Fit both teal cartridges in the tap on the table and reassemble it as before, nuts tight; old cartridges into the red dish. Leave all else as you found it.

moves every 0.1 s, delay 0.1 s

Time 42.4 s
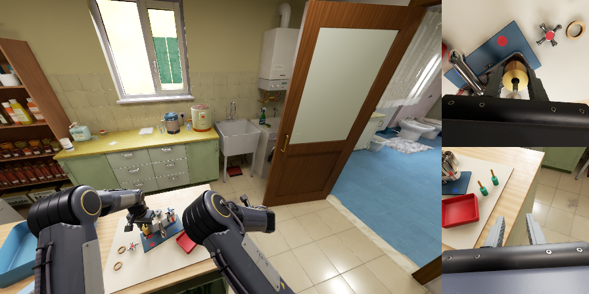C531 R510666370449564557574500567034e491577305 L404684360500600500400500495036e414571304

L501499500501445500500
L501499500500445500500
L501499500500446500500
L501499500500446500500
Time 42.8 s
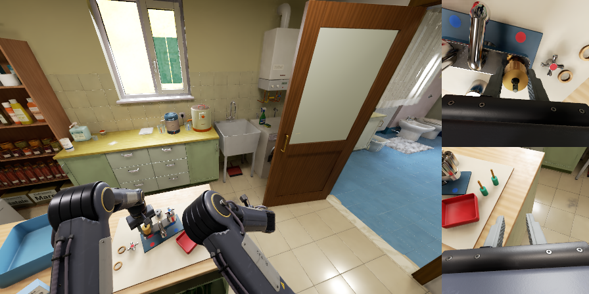C531 R510666370449564557574500567034e491576305 L404684360500600500434500425036e421570307

L501499500500444500500
L501499500500445500500
L501499500500446500500
L501499500500445500500
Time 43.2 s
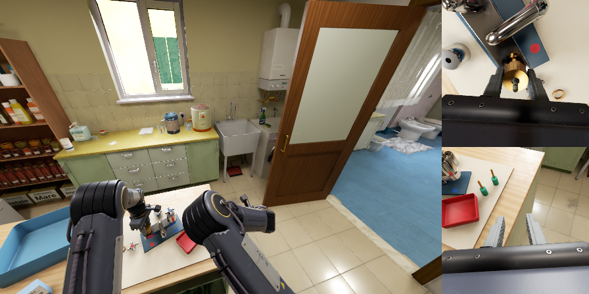C531 R510666370449564557574500567034e491576305 L404684360500600500510500400036e429570310

L501498500500445500500
L501498500500446500500
L501497500500445500500
L501497500500444500500
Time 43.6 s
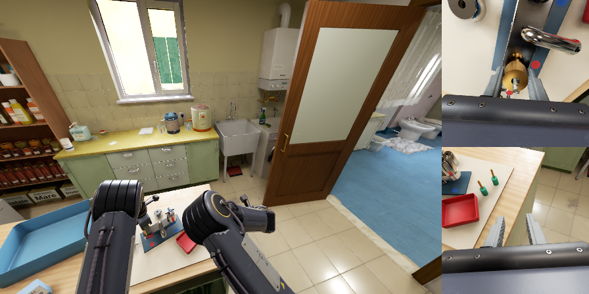C531 R510666370449564557574500567034e491576305 L404684360500600500579500439036e437572312

L501496500500450500500
L501496500500470500500
L501496500500490500500
hold
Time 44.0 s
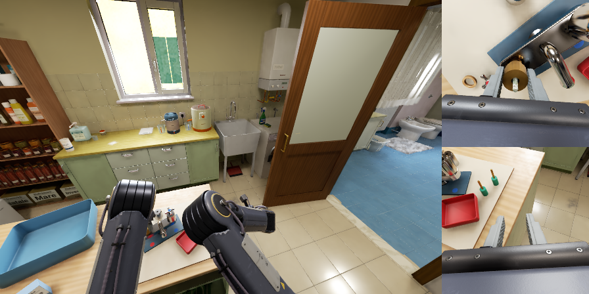C531 R510666370449564557574500567034e491576305 L404684360500600500600500492036e443574314

hold
L501499499500500500500
hold
hold
hold
L501499499500500500500
hold
hold
hold
L501499499500500500513
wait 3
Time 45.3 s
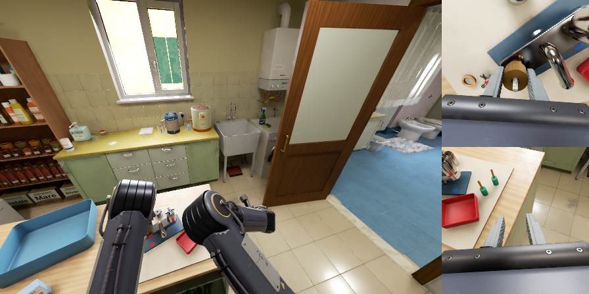C531 R510666370449564557574500567034e491576305 L404684360500600500600500493036e443574314

hold
hold
L500499499500501500500
L500499499500517500500
L500498500500538500500
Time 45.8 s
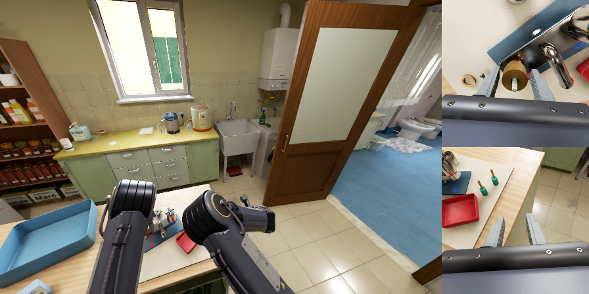C531 R510666370449564557574500567034e491576305 L404684360500600500600500492049e443574314

L500498500500551500500
L500499499500555500500
L501500499500556500500
L501500499501555500500
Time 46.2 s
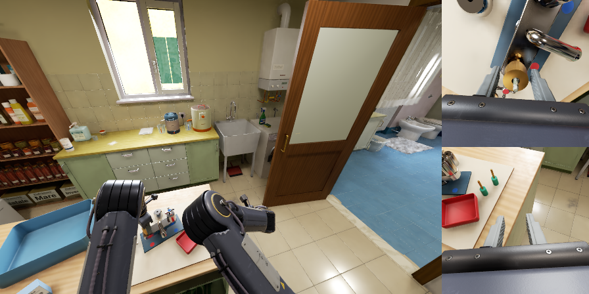C531 R510666370449564557574500567034e491576305 L404684360500600500573500432049e437572312

L501500499500555500500
L500499499500555500500
L500499500500554500500
L500499499500554500500
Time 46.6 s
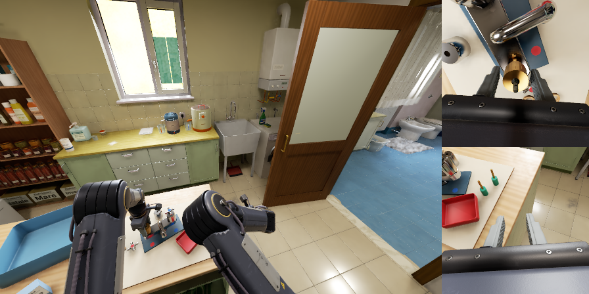C531 R510666370449564557574500567034e491576305 L404684360500600500500500400049e429570309

L501499499500555500500
L501499499500554500500
L501499499500556500500
L501499499500556500500
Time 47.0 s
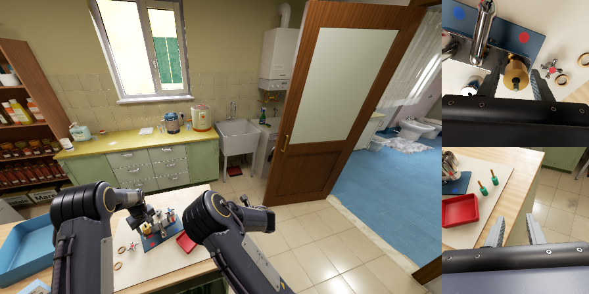C531 R510666370449564557574500567034e491576305 L404684360500600500428500430049e421570307

L500499499500554500500
L501499499500555500500
L501499499500555500500
L501499499500554500500
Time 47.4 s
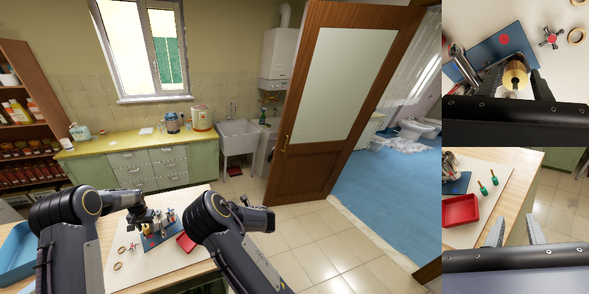C531 R510666370449564557574500567034e491576305 L404684360500600500400500506049e413571304

L500499499500555500500
L500499499500555500500
L501499500500555500500
L501499500500554500500
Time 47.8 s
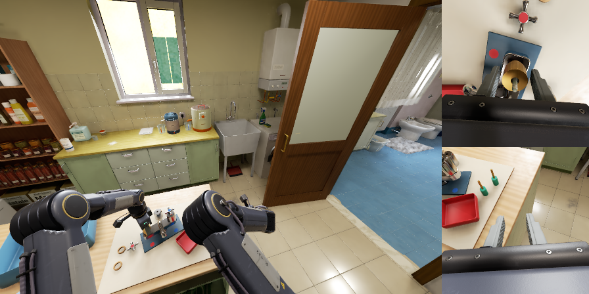C531 R510666370449564557574500567034e491576305 L404684360500600500435500576049e406573301

L501499499501554500500
L501499499501556500500
L501499499500554501500
L501500499500555501500
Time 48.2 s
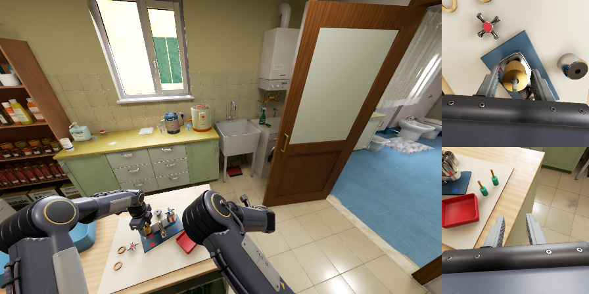C531 R510666370449564557574500567034e491576305 L404684360500600500510500599049e400575299

L501500499500554500500
L501499499500555500500
L500499499500556500500
L501499499500554500500
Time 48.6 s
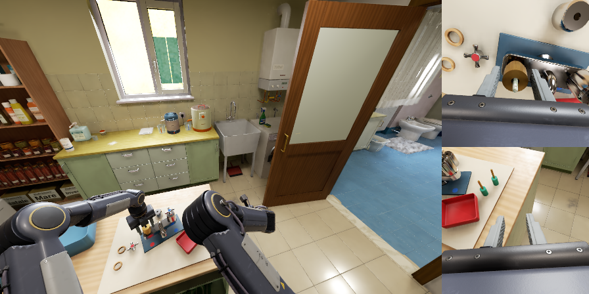C531 R510666370449564557574500567034e491576305 L404684360500600500580500561049e395579297

L501499499500539500500
L501499500500517500500
hold
L501499499500500500460
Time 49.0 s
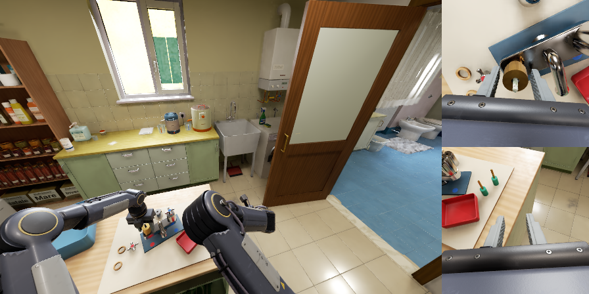C531 R510666370449564557574500567034e491576305 L404684360500600500600500510049e392581296

L501499499500500500460
L501499499500500500460
hold
L501499499500499500460
L501499499500499500490
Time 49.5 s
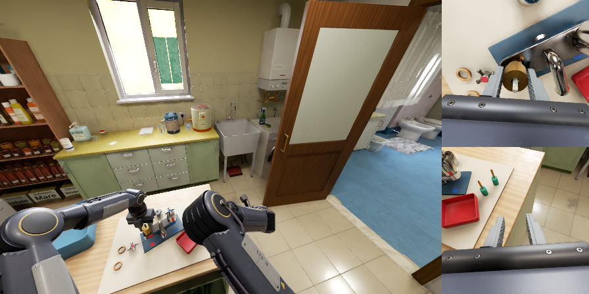C531 R510666370449564557574500567034e491576305 L404684360500600500600500509037e392582296

L501499499500499500490
L501499499500484500490
L501499499500462500500
L501499499500449500500
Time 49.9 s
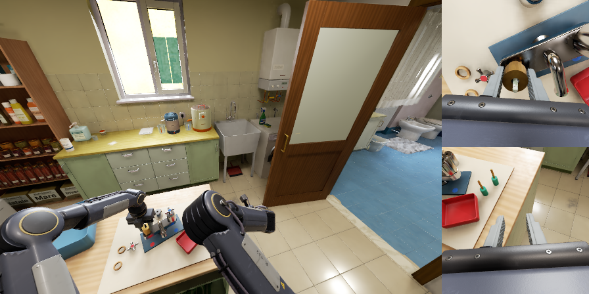C531 R510666370449564557574500567034e491576305 L404684360500600500598500518037e392581296

L501499499500446500500
L501499499500445500500
L501499499500445500500
L501499499500446500500
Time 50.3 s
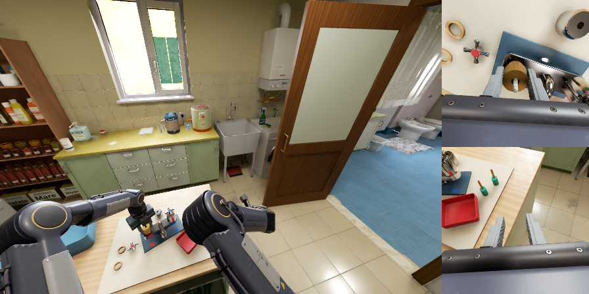C531 R510666370449564557574500567034e491577305 L404684360500600500556500583037e397577298

L501499499500445500500
L501499500500446500500
L501499500500446500500
L501499500500445500500
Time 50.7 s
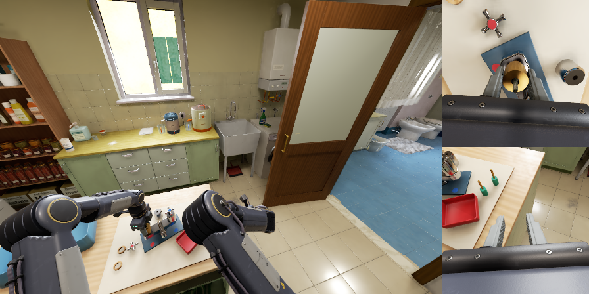C531 R510666370449564557574500567034e491577305 L404684360500600500479500598037e403574300

L501499500500445500500
L501499500500444500500
L501499500500444500500
L501499500500446500500
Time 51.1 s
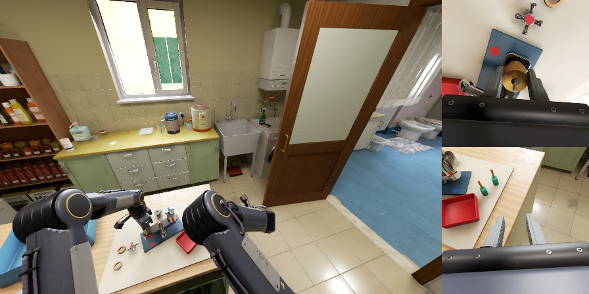C531 R510666370449564557574500567034e491577305 L404684360500600500414500551037e409572303

L501499500500445500500
L501499501500445500500
L501499501500445500500
L501499500500446500500
